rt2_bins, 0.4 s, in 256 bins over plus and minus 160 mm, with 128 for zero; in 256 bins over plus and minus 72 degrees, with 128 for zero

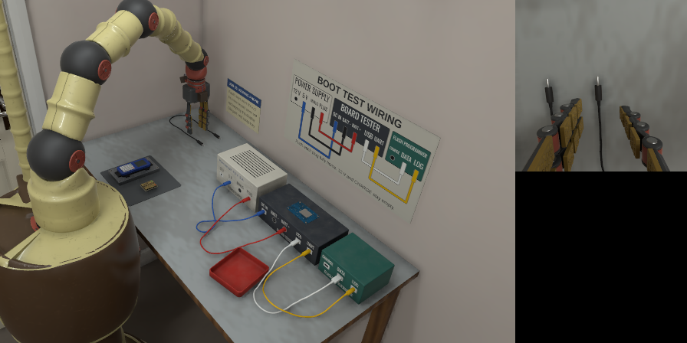R 576 457 75, 1 0 -100, -97 -26 -1, 50. Base. Camera -39 -1039 1065, 42 69 -59, 88 -47 8

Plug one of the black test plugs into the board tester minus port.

0 131 128 95 128 128 128 202 128 128 128
